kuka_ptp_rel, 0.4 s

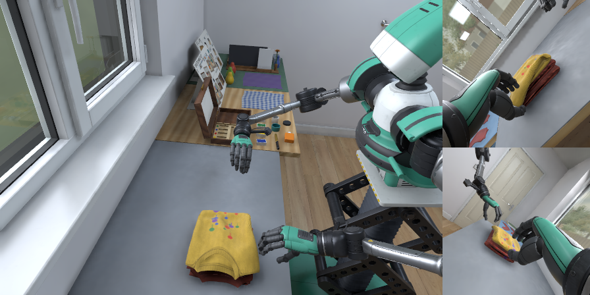R joints 53 39 -60 84 140 -55 -93, 483 1 139, 0 70 -72, -8 71 70, 28, tips 15 26 124, 21 68 125, 4 69 125, -13 69 121, -28 71 109. L joints 90 100 -135 137 -49 -40 106, 385 290 81, 53 5 -84, -82 27 -50, 45, tips 15 -17 124, 21 -77 125, 4 -77 125, -13 -78 121, -28 -79 109. Torso joints 234. Base. Camera 498 834 783, 7 -83 -56, -99 -11 4

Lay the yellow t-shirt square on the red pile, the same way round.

R: PTP_REL {A1 -0.05, A2 0.02, A3 0.00, A4 0.05, A5 0.00, A6 0.03, A7 -0.03}
R: GRIP(27.8)
L: PTP_REL {A1 -10.99, A2 -6.28, A3 2.41, A4 -4.36, A5 -11.79, A6 -14.83, A7 18.93}
L: GRIP(45.1)
